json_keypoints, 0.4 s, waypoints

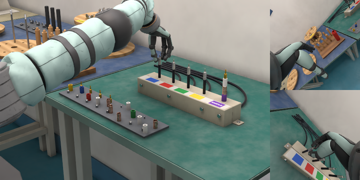R 728 -15 116, 0 0 -100, 100 -1 0, 17, tips 13 25 104, 18 54 106, 3 54 105. L 373 466 290, 0 0 -100, -100 0 0, 81, tips 13 10 103, 18 -89 104, 3 -90 105. Base. Camera -185 -946 544, 61 70 -38, 75 -66 -2
{"right": {"points": [728.1, -14.8, 236.3, 709.6, -14.7, 116.3, 746.5, -15.0, 116.3], "thumb": [12.6, 24.6, 104.3], "index": [17.6, 53.9, 105.5], "middle": [3.5, 54.2, 105.0]}, "left": {"points": [373.4, 466.6, 409.9, 322.9, 466.4, 290.0, 423.5, 466.4, 289.8], "thumb": [12.7, 10.3, 103.3], "index": [17.8, -89.0, 104.3], "middle": [3.5, -89.5, 105.2]}, "base": [0.0, 0.0, 0.000]}

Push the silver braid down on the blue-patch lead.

{"right": {"points": [727.9, -15.2, 234.1, 709.4, -15.2, 114.1, 745.9, -15.2, 114.1], "thumb": [12.2, 24.8, 104.1], "index": [18.1, 54.5, 105.2], "middle": [3.5, 54.4, 105.1]}, "left": {"points": [373.1, 466.6, 410.0, 322.7, 466.5, 290.0, 423.3, 466.5, 289.9]}, "base": [0.0, -0.4, 0.000]}
